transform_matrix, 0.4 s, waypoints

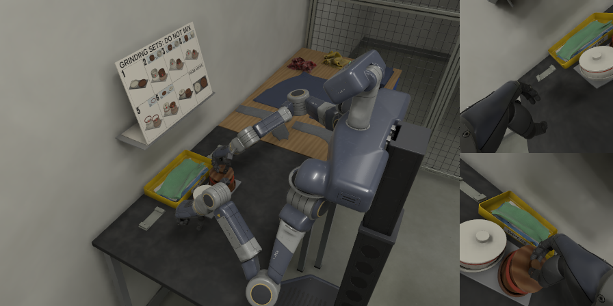R 535 -66 94, 0 0 -100, 100 -1 0, 15, tips 14 31 124, 23 59 125, 6 62 125, -10 43 56, -22 41 51. L 449 284 152, 0 0 -100, -100 0 0, 46, tips 15 -16 124, 24 -77 125, 7 -77 125, -10 -40 66, -21 -39 59. Base. Camera -92 982 1170, 38 -68 -63, -87 -49 1
right matrix: 0.008 1.000 0.002 0.535 1.000 -0.008 0.003 -0.066 0.003 0.002 -1.000 0.094; gripper: 0.015; thumb: 0.014 0.031 0.124; index: 0.023 0.059 0.125; middle: 0.006 0.062 0.125; ring: -0.010 0.043 0.056; little: -0.022 0.041 0.051
left matrix: -0.002 -1.000 0.003 0.449 -1.000 0.002 -0.005 0.284 0.005 -0.003 -1.000 0.152; gripper: 0.046; thumb: 0.015 -0.016 0.124; index: 0.024 -0.077 0.125; middle: 0.007 -0.077 0.125; ring: -0.010 -0.040 0.066; little: -0.021 -0.039 0.059
base: 0.000 0.000 0.000

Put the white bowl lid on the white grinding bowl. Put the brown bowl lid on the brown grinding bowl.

right matrix: 0.007 1.000 -0.003 0.534 1.000 -0.007 -0.002 -0.066 -0.002 -0.003 -1.000 0.090; gripper: 0.000; thumb: 0.018 0.062 0.111; index: 0.021 0.045 0.119; middle: 0.005 0.045 0.117; ring: -0.010 0.043 0.055; little: -0.021 0.041 0.051
left matrix: 0.003 -1.000 0.000 0.449 -1.000 -0.003 0.003 0.284 -0.003 0.000 -1.000 0.151; thumb: 0.015 -0.016 0.125; ring: -0.010 -0.040 0.065; little: -0.021 -0.040 0.059
